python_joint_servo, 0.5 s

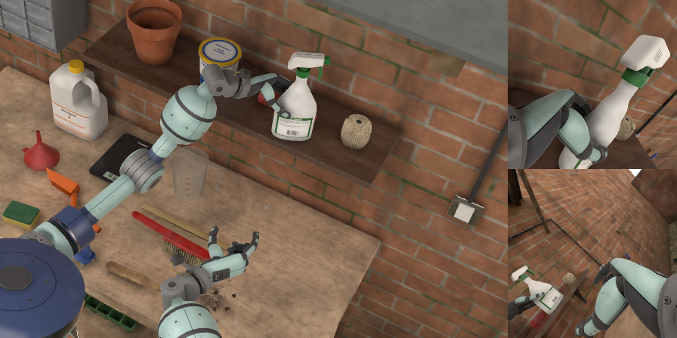R joints 127 25 -100 125 -152 65 6, 506 97 486, 42 90 -11, 91 -41 7, 54, tips 15 0 124, 15 93 125, 6 43 74, -10 40 66. L joints 95 33 -19 58 37 -83 67, 737 406 568, 65 -55 -52, -65 -76 0, 60, tips 17 -9 124, 21 -85 126, 5 -83 125, -13 -79 121. Torso joints 440. Camera 109 -880 1850, 27 62 -73, 95 -29 10
right.servo_j([2.220, 0.442, -1.742, 2.183, -2.649, 1.139, 0.098])
right.gripper.move(0.054)
right.move_thumb(0.015, 0.000, 0.124)
right.move_index(0.015, 0.093, 0.125)
right.move_middle(0.006, 0.043, 0.074)
right.move_ring(-0.010, 0.040, 0.066)
left.servo_j([1.665, 0.571, -0.338, 1.018, 0.643, -1.440, 1.177])
left.gripper.move(0.060)
left.move_thumb(0.017, -0.009, 0.124)
left.move_index(0.021, -0.085, 0.126)
left.move_middle(0.005, -0.083, 0.125)
left.move_ring(-0.013, -0.079, 0.121)
torso.move(0.440)

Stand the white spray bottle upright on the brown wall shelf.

right.servo_j([2.220, 0.443, -1.743, 2.183, -2.650, 1.138, 0.098])
right.gripper.move(0.053)
right.move_thumb(0.016, 0.000, 0.124)
right.move_middle(0.006, 0.043, 0.073)
left.servo_j([1.626, 0.686, -0.263, 1.246, 0.709, -1.624, 1.208])
left.gripper.move(0.093)
left.move_thumb(0.015, 0.008, 0.125)
left.move_index(0.021, -0.101, 0.126)
left.move_middle(0.004, -0.102, 0.125)
left.move_ring(-0.013, -0.101, 0.122)
